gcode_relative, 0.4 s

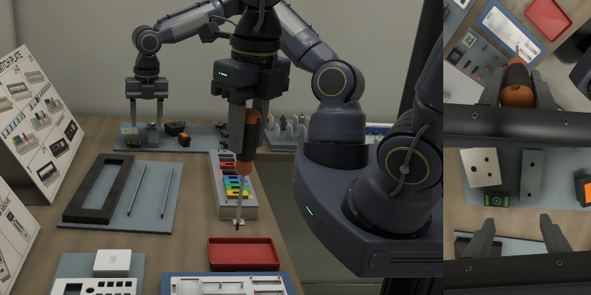R 534 -345 90, -1 0 -100, -99 -14 1, 57. L 364 251 281, 0 0 -100, -79 -61 1, 33. Base. Camera 481 869 529, -12 -91 -38, -99 10 7

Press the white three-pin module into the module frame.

T1 G91 G1 X41.9 Y-47.8 Z-4.8 A0.4 B-0.2 C1.1 S57.4
T2 G91 G1 X0.0 Y0.0 Z0.0 A0.0 B0.0 C0.0 S0.0
